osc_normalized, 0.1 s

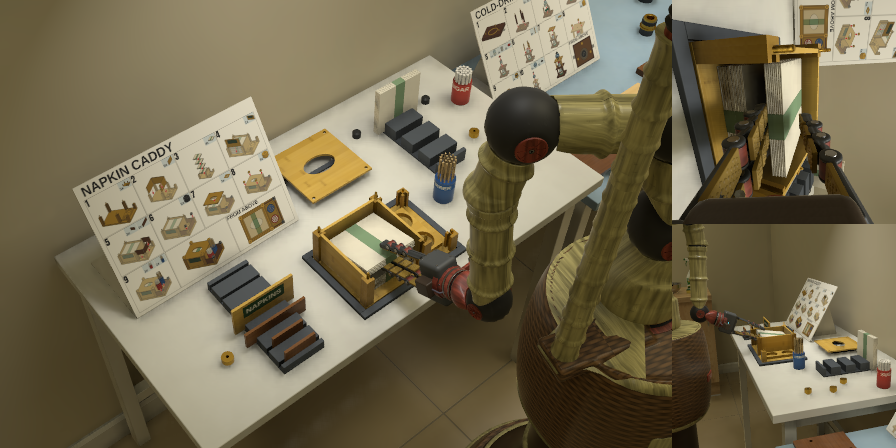R 358 331 92, 87 26 -42, 40 13 91, 34. Base. Camera -622 863 1447, 61 -25 -75, -38 -92 0

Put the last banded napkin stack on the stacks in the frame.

[-0.013, -0.003, -0.002, -0.031, 0.111, 0.000, 0.49, 0.000, 0.000, 0.000]
